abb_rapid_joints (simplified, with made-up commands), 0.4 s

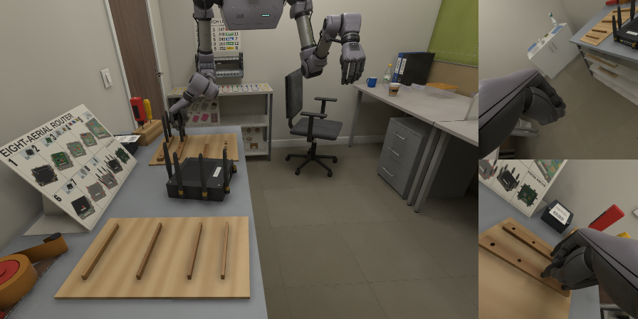R joints -20 2 107 -35 -91 97, 262 -389 959, 0 0 -100, -10 -100 0, 5, tips 15 37 123, 21 56 125, 5 56 125, -11 40 64, -27 38 58. L joints 8 12 127 19 -97 -3, 468 280 1167, 1 0 -100, -97 25 -1, 0, tips 14 -39 124, 21 -48 125, 5 -49 125, -11 -51 122, -29 -52 109. Torso joints 676. Base. Camera 1394 -258 1366, -88 11 -47, 14 99 -3
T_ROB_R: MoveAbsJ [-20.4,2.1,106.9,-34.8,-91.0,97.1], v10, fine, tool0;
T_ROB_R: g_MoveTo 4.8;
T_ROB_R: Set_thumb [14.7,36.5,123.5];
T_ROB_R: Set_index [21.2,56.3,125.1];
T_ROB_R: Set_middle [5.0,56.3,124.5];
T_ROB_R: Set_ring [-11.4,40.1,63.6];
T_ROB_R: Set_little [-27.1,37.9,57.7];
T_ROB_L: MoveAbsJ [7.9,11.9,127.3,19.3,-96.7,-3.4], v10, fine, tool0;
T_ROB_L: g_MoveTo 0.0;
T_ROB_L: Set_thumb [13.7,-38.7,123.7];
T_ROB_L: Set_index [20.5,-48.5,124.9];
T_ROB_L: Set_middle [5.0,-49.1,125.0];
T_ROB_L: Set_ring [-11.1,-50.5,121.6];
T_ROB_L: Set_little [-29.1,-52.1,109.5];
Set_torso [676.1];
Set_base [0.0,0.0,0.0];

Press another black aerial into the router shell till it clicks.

T_ROB_R: MoveAbsJ [-20.5,2.3,112.1,-34.8,-95.3,94.2], v80, fine, tool0;
T_ROB_R: g_MoveTo 0.0;
T_ROB_R: Set_thumb [19.7,68.5,107.5];
T_ROB_R: Set_index [20.2,38.0,116.9];
T_ROB_R: Set_middle [5.0,41.3,116.7];
T_ROB_R: Set_ring [-11.4,40.2,58.5];
T_ROB_R: Set_little [-27.2,37.9,54.9];
T_ROB_L: Set_thumb [14.6,-41.5,122.7];
T_ROB_L: Set_index [20.5,-51.2,124.8];
T_ROB_L: Set_middle [5.0,-48.5,124.4];
T_ROB_L: Set_ring [-11.6,-51.2,121.6];
T_ROB_L: Set_little [-29.1,-51.9,109.5];
Set_base [0.1,0.0,0.0];
